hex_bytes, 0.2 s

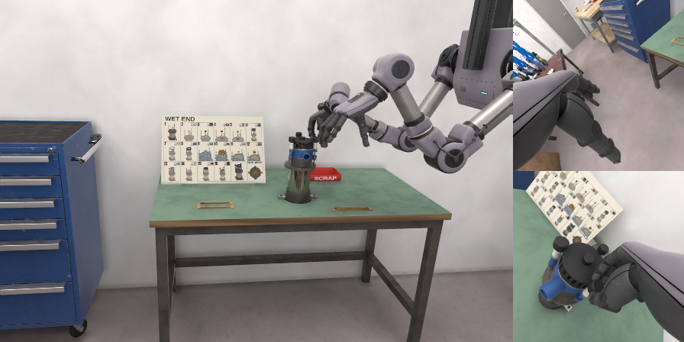R 265 367 1657, 0 100 0, -49 0 87, 19, tips 14 30 124, 22 63 125, 5 64 125, -12 43 56, -28 40 51. L 245 240 1047, 0 100 0, 100 0 6, 96, tips 15 12 123, 26 -105 124, 5 -106 125, -16 -106 122, -40 -102 103. Base. Camera 653, 1 30 95, 100 -4 0

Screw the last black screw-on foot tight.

7FA7F98027FB80578FF417E179A82780C83D819800837819800800800800800800800800800800800800000800800800800800800800800800800800800800800800800800800
